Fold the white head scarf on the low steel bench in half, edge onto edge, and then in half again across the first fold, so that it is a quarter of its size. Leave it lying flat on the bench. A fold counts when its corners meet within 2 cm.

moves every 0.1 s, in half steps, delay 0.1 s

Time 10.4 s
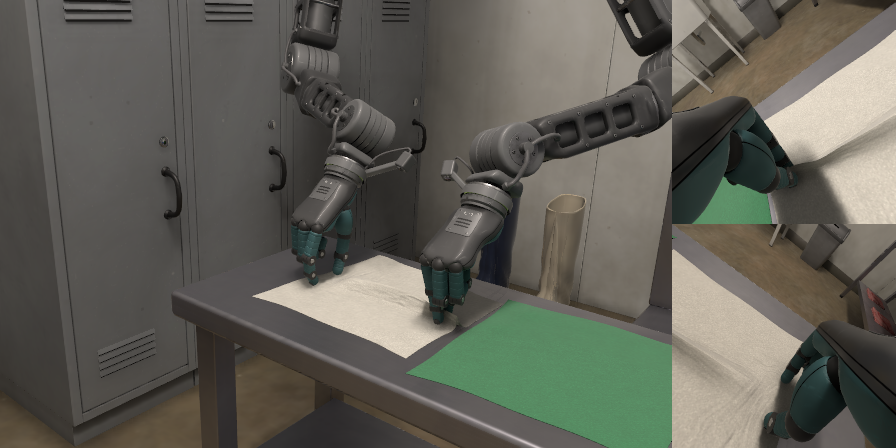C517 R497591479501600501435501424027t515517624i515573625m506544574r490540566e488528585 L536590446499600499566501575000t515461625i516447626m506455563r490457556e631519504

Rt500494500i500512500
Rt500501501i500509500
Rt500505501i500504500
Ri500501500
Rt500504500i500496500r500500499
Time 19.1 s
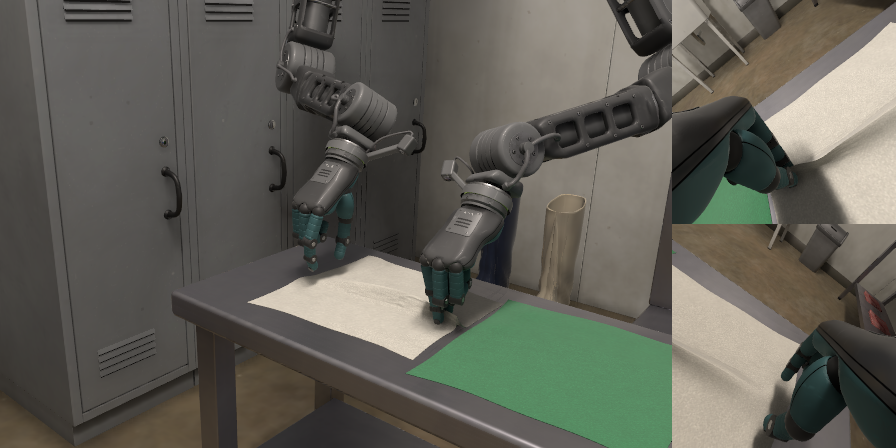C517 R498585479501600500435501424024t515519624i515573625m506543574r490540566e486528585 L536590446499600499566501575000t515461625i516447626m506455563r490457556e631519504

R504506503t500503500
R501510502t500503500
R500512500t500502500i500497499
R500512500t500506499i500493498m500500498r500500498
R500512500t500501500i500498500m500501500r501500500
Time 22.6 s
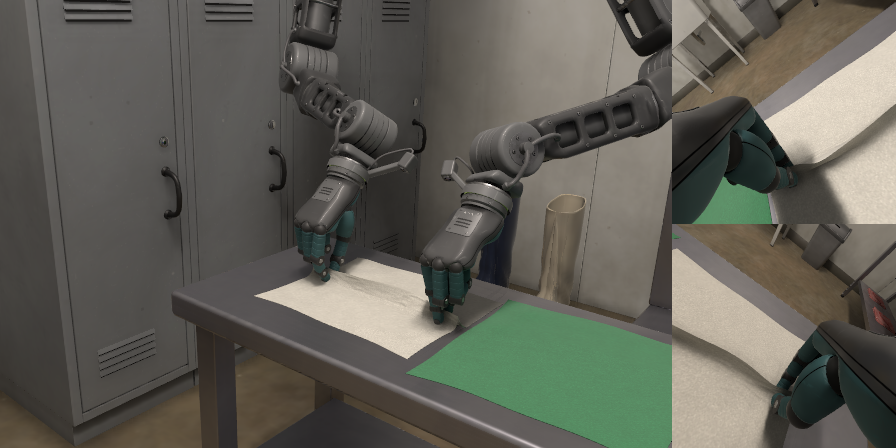C517 R499592479501600501435501424000t516539621i517555623m507544564r490543556e488528585 L536590446499600499566501575000t515461625i516447626m506455563r490457556e631519504

R500494500t500504499 L500496504
R502478499e479494491 L498482505
R503454498t500505499i501495499e471490489 L496458505
R498432497e476492495 L496434500
R500418500503500498500t500506499e486496496 L500420500503500496500
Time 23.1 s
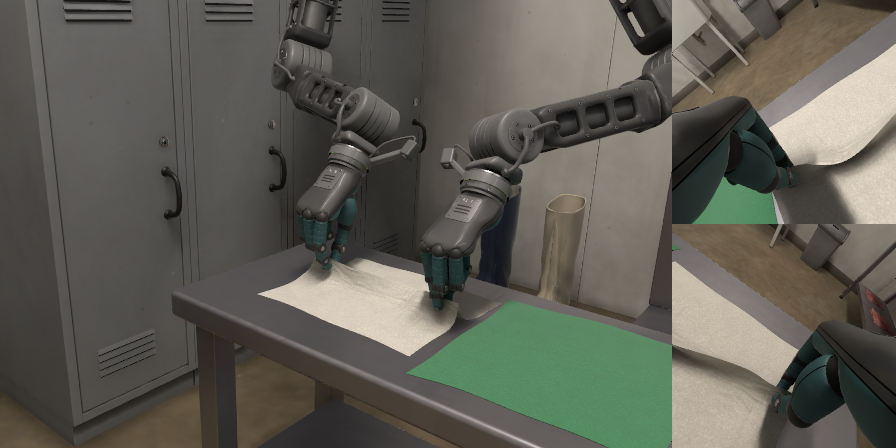C517 R499583479501600501435501424000t516539622i517554623m507545563r490543556e483527584 L536582447499600499566501575000t515461626i516447626m506455563r490457556e633517503

R506412506509500495500t500507498i501494498e491496491 L507412505508500493500
R515414515515500490500e498494488 L513414516514500488500
R523424526522500481500t500507498i501493498e506494485 L524422528522500481500
R534440541528500476500e503494485 L534438541529500477500
R544458551529500475500e494494485 L544458551529500475500
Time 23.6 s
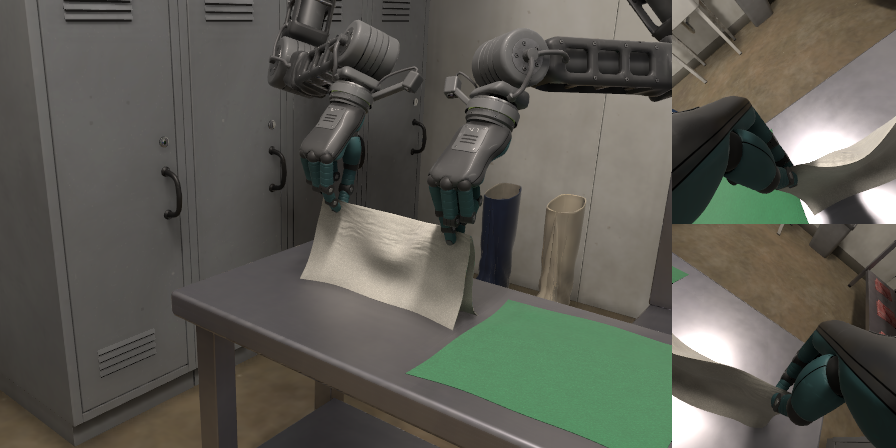C517 R504562485514598515436521426000t516540623i517554624m507545563r490543556e483526581 L541562453512598514564482574000t515461626i516447626m506455563r490457556e637510496

R542476550529500477500t500508497i501492497e500496491 L543476549528500476500
R532492542524500482500e501498493 L534492541525500479500
R521500525517500486500e499496494 L521500525517500486500
R508502510
L501500502
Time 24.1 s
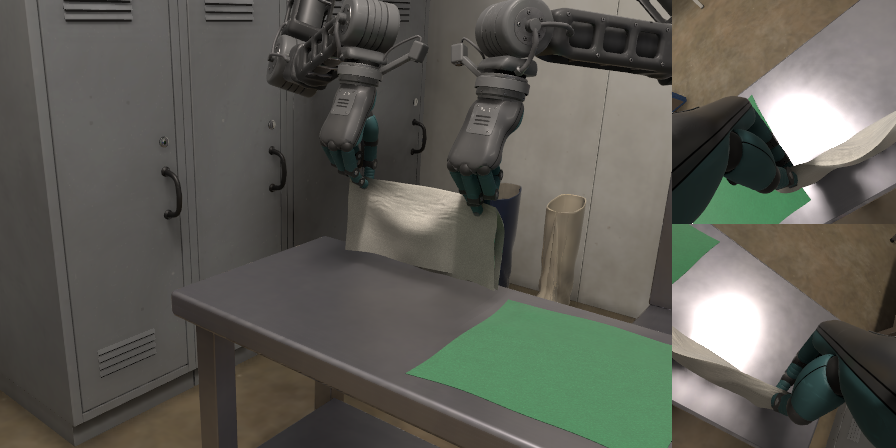C517 R512559494528591532441542431000t516540623i516554624m507545563r490543556e482525580 L549559462526592530560460569000t515461626i516447626m506455563r490457556e637508493

hold
hold
hold
hold
hold
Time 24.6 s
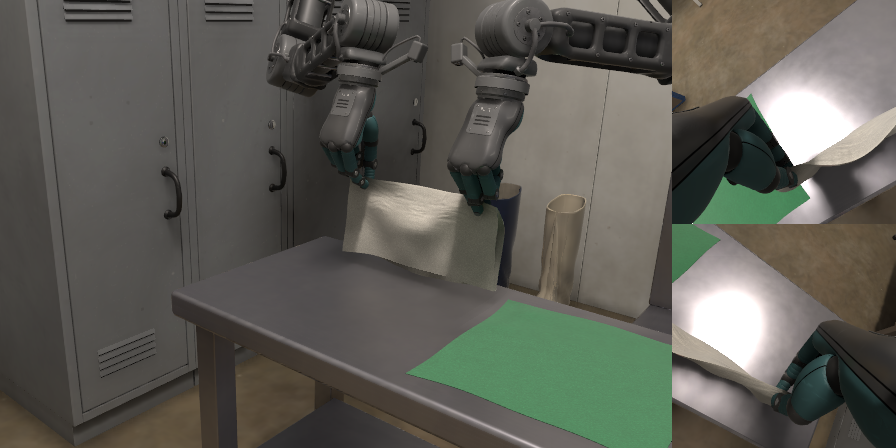C517 R512559495528591532441542431000t516540623i516554624m507545563r490543556e482525580 L549559462526592530560460569000t515461625i516447626m506455563r490457556e637508493

hold
hold
hold
hold
hold
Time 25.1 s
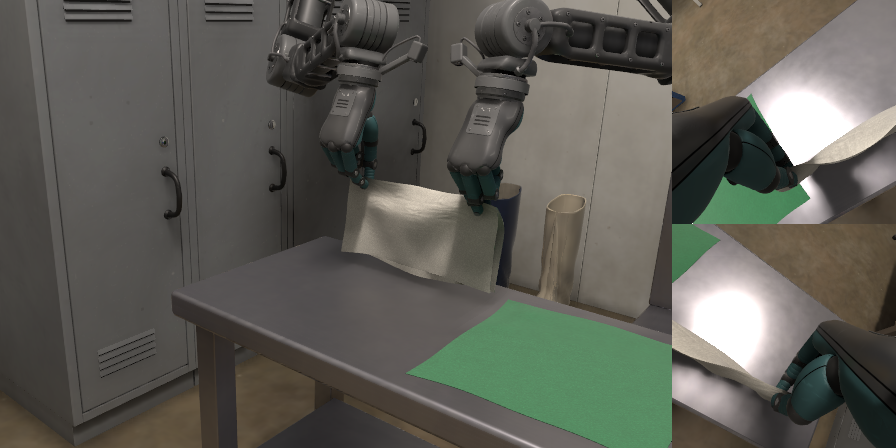C517 R512559495528591532441542431000t516540623i516554624m507545563r490543556e482525580 L549559462526592530560460569000t515461626i516447626m506455563r490457556e637508493

hold
hold
hold
hold
hold
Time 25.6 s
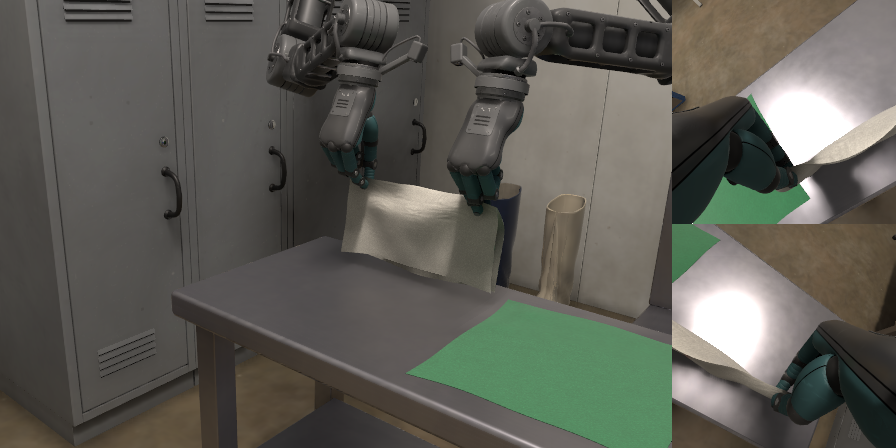C517 R512559495528591532441542431000t516540623i516554624m507545563r490543556e482525580 L549559462526592530560460569000t515461625i516447626m506455563r490457556e637508493

hold
hold
hold
hold
hold
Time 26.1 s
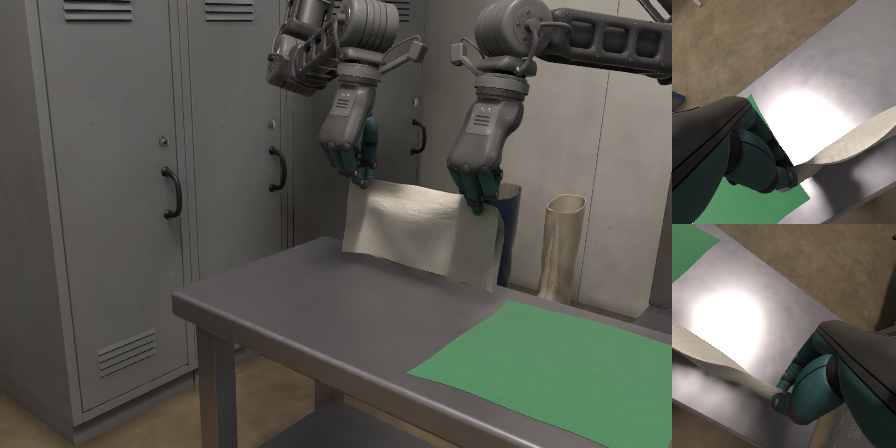C517 R512559495528591532441542431000t516540623i516554624m507545563r490543556e482525580 L549559462526592530560460569000t515461625i516447626m506455563r490457556e637508493

hold
hold
hold
hold
hold
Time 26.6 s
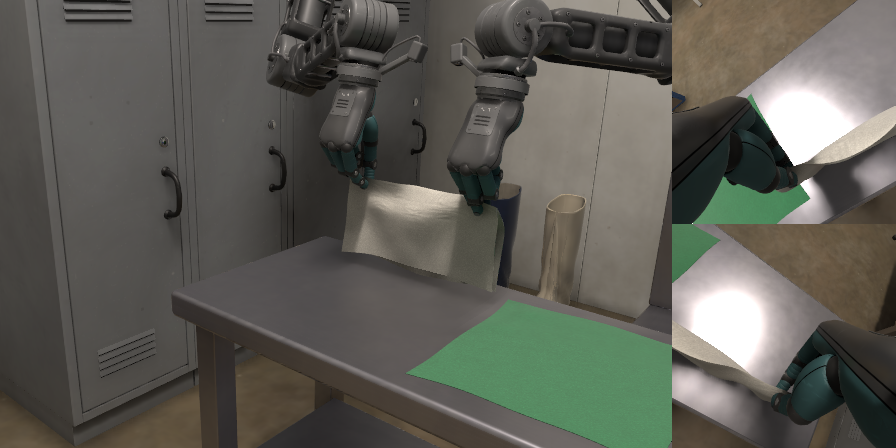C517 R512559495528591532441542431000t516540623i516554624m507545563r490543556e482525580 L549559462526592530560460569000t515461625i516447626m506455563r490457556e637508493

hold
hold
R492512490 L490512490
R481526478 L481526478
R467534461e475482475 L465534462
R456536449e468474463 L454536450
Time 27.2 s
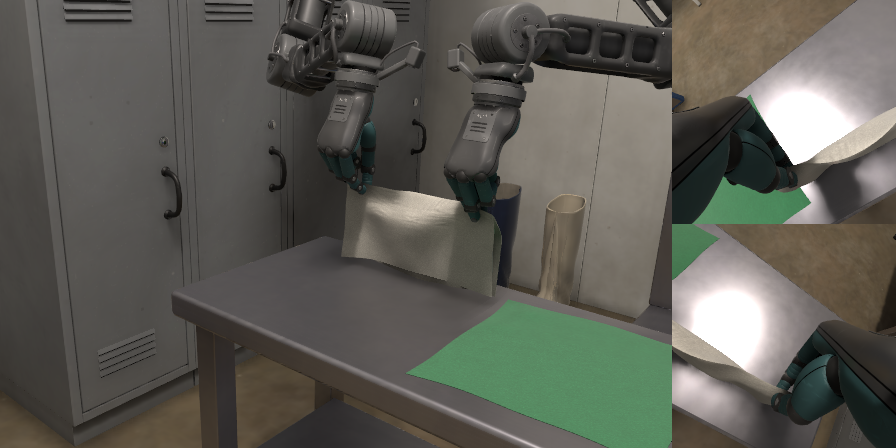C517 R510563492528590532441543431000t516540623i516554624m507545563r490543556e480523577 L547562459527592530560460569000t515461625i516447626m506455563r490457556e632511492

R445538439e467466457 L446536441
R446542436e463456450 L446540436
R449546437497500502500e458448445 L447548438498500501500
R449552441496500505500e468448447 L448554440496500505500
R450556448492500507500e481454453 L452554447490500508500
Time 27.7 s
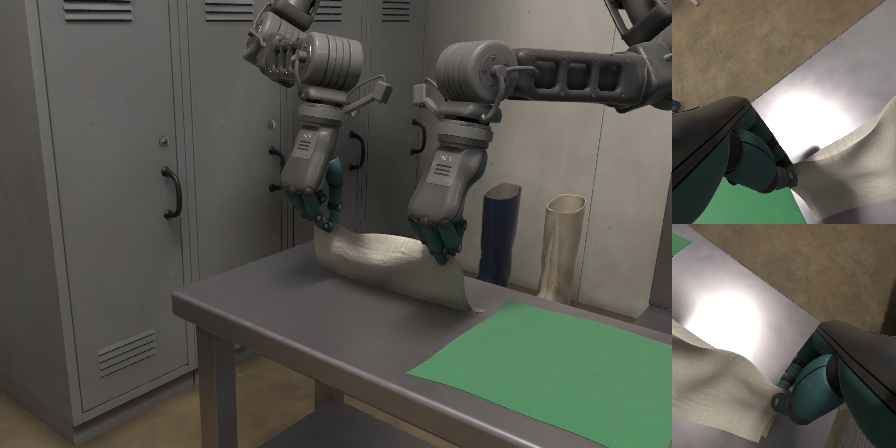C517 R495575474526591531440541431000t516540623i516554624m507545563r490543556e471512564 L532575442526592530560461570000t515461625i516447626m506455563r490457556e614516487

R457554451487500510500e494462460 L458554453488500511500
R465550458485500510500e500468468 L466550459486500512500
R472542465485500510500e507474471 L472544465486500512500
R479532475487500510500e505482481 L478532473487500510500
R486520483489500509500e503492489 L487520484489500509500
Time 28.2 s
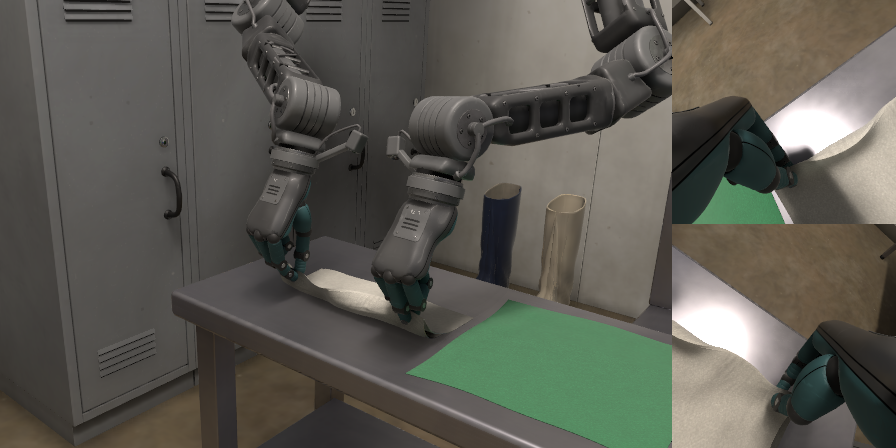C517 R486587464519596522437529428000t516540623i516554624m507545563r490543556e471503556 L523586431518596521563473573000t515461626i516448626m506455563r490457556e605518487

R493510492 L494510494
hold
hold
hold
hold
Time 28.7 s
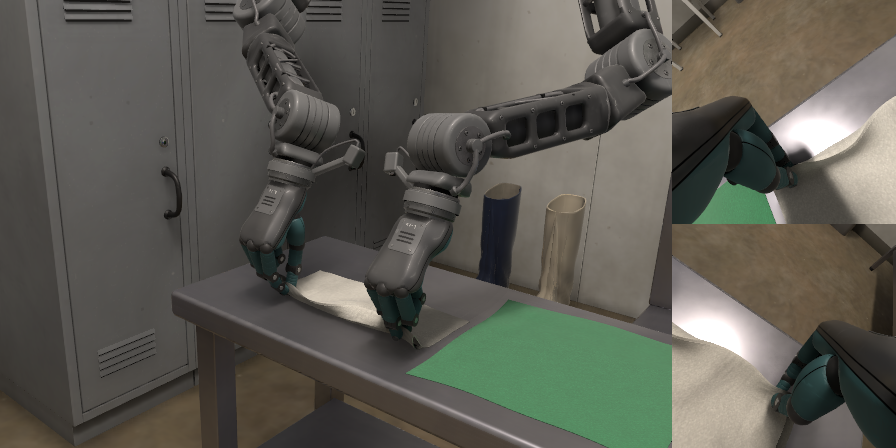C517 R484589462516597518437524427000t516540623i516554624m507545563r490543556e472503555 L521588430515597517564477574000t515461626i517448626m506455563r490457556e605519488

Rt500504499i501496499m500500502r500499502 Lt501488496i502510496m500501502r500501502
Rt500497501i500503501m500499505r500498506 Lt501499498i500499499m500500506r500503506
Rt499492501i499508501m500497508r500498507 Lt500507499i498488501m500501510r500502506
Rt499491501i498508501m499499508r500498507 Lt500507499i498488500m500501509r500502507
Lt500507499i499488499r500501505
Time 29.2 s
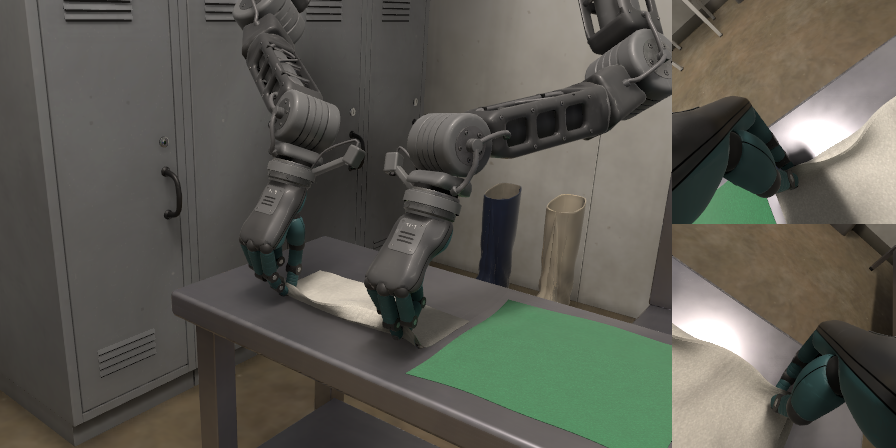C517 R484589462516597518437524427001t515535624i516559625m507543569r490541563e472503555 L522588430515597517564477574000t515465625i516445627m506456571r490459561e605519488

Rm500501503r500500502 Lt500503500i500495498m500500502
Rm500500502 Li500498499
R499500498498500501500 L499500498498500501500
R497502495492500507500m500500501 L496502493492500507500
R492504490486500512500 L492504490486500512500
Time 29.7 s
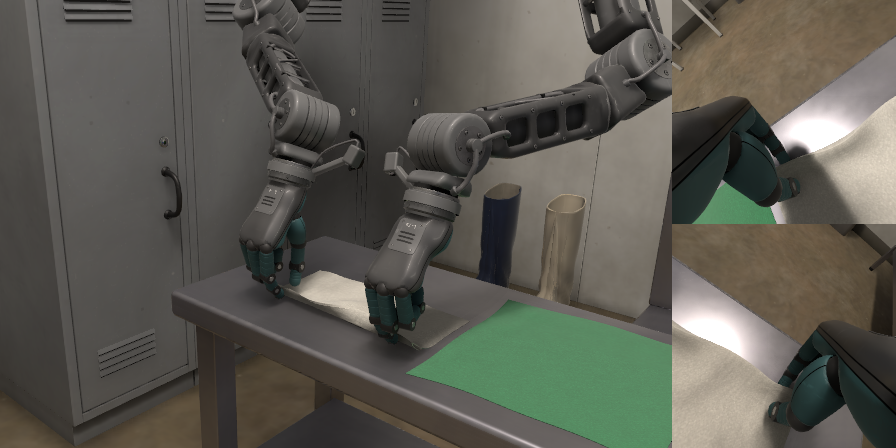C517 R484589462515597517437523426008t515530624i515563625m506543574r490540566e471503555 L521588429514598516564479574008t515470624i516437625m506457575r490460566e605519488

R489504488484500513500t500501500 L489504488483500514500
R487504484483500514500 L487504484483500514500
R485502481484500513500 L482502480484500513500
R484498479486500512500t500494500i500506500 L484498479486500512500t500506500i499494500
R486486483490496508500 L486488483493504508500
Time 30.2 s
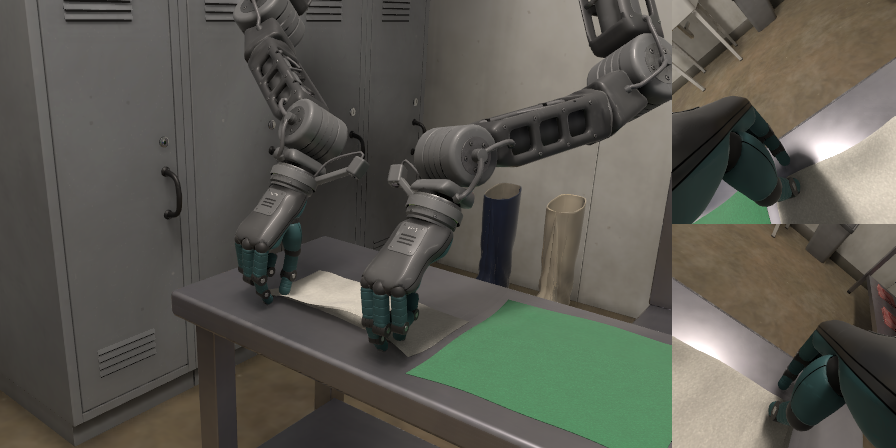C517 R480590458503600504435505424007t515531624i515563625m506543574r490540566e472504556 L517589425502600502566497575008t515470624i516437625m506456575r490460566e606521491

R490476487497490504500t500494500i500505500 L491478489497510504500i500494501
R494464494501482502500t500491500i500508500 L493464492501518502500t500508500i500492501
R501456497501474502500t500494500i500505500 L495458496501526502500t500505500i500495500
R510460506502468503500t500489500i500511500e451482516 L499458498502534503500t500511500i500489500
R523466512502462503500t500495500i499505500 L502468503504538503500t500503500i500497500
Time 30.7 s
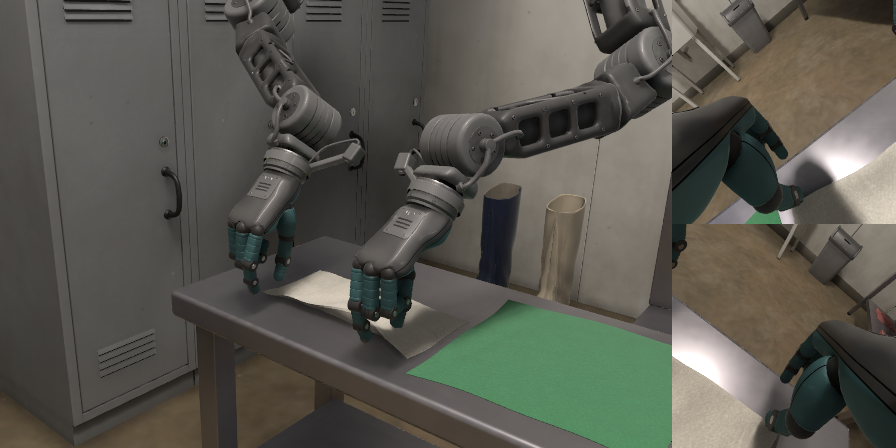C517 R479580456499600502450501414026t515518624i515575625m506543574r490540566e464502558 L515580423499600500579501562026t515481625i515425626m506456575r490460566e610516485

R534478520504462503500t500488500i499512500 L504476507504538503500t500513500i500488500
R542488522503462501500i500509500 L506488510504538503500
R549494526501460502500 L505494513505540502500
R553498530502460503500 L503498514505540502500
R553500530500462504500 L503500514503538501500
